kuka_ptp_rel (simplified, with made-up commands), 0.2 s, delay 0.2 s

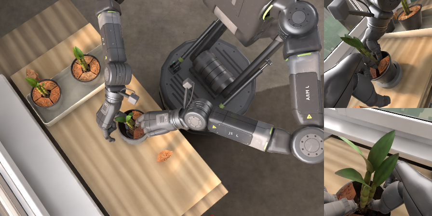R joints 65 14 -77 78 38 -50 77, 568 90 64, -3 47 -88, 100 6 0, 32, tips 15 14 124, 15 79 125, 6 43 74, -10 40 66, -21 39 60. L joints 72 57 -89 117 44 -39 42, 468 139 97, 14 -14 -98, -80 57 -19, 51, tips 15 -2 124, 15 -93 125, 6 -44 74, -10 -40 66, -21 -39 60. Torso joints 288. Base. Camera 617 386 1239, -18 -23 -96, -78 62 0

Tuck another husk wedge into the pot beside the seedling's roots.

R: PTP_REL {A1 0.06, A2 0.02, A3 0.05, A4 -0.36, A5 0.29, A6 0.25, A7 -0.36}
R: GRIP(34.3)
L: PTP_REL {A1 0.53, A2 1.82, A3 0.12, A4 1.52, A5 1.12, A6 -0.04, A7 -0.73}
L: GRIP(51.2)
L: SET_index({index_x 1.3, index_y 0.8, index_z 0.2})
